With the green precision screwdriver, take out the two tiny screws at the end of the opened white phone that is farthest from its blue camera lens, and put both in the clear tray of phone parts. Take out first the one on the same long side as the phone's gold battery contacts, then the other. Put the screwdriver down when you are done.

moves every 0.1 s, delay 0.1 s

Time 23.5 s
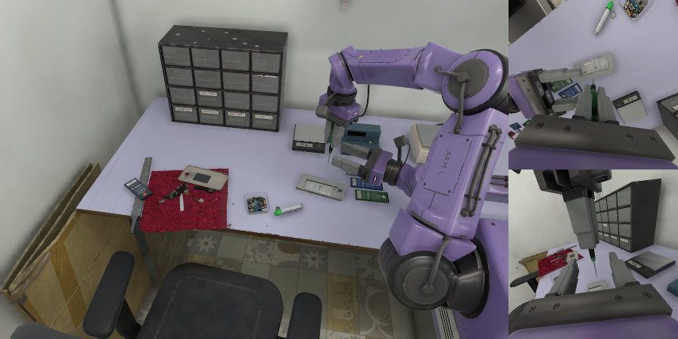C542 R558656433415503552552500585057e683640376 L552649437500600500436500577012e584566364

R508529492491494481500 L494505504
R502533497489494479508 L488511509
R497534500489494478500 L483516513
R497535502489494477508 L479519516
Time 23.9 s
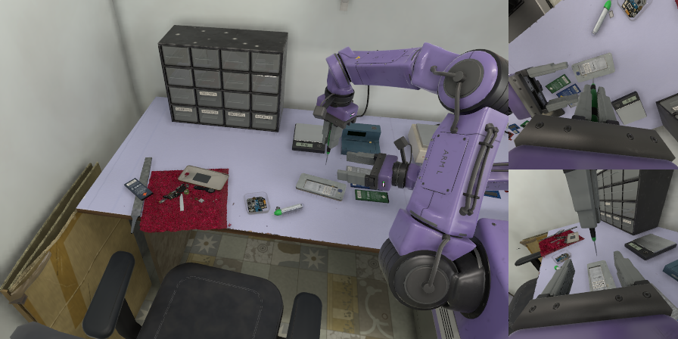C542 R560665431414526545546499589073e681624378 L549651439500600500436500577012e582568367

R497534502489494477500 L477520517
R498531502490495479504 L476520518
R498526501491495482500 L476521517
R499518501494497487500 L478520516
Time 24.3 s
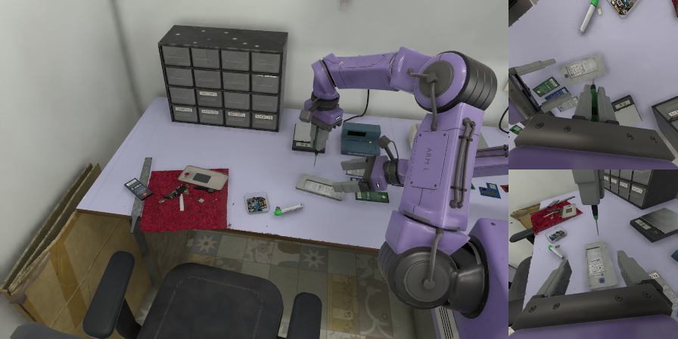C542 R559676431421550535540500592085e668611375 L542658445500600499436500577012e576572374

R499510500 L482517514
L487512511
hold
hold
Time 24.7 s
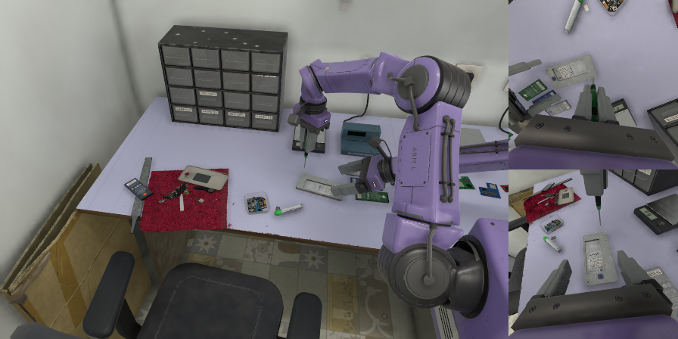C542 R559678432423556532539500592085e663609373 L537662449500600500436500577012e572576379

hold
hold
R499506502 L500501500
R498512505500499500500 L501503500
R497520506 L501506501e502504503
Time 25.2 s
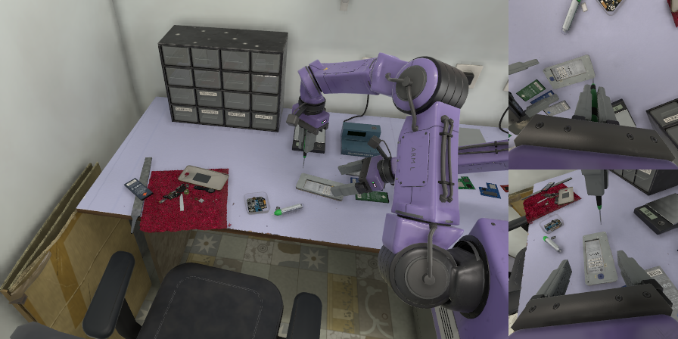C542 R558680432423556532539500592085e663610373 L537663449499600500436500577012e572576379

R497522506 L502508502e503505504
R498521504 L502509502e502506505
R499516502 L502509502e501505504
R500510500 L502507502e500504504
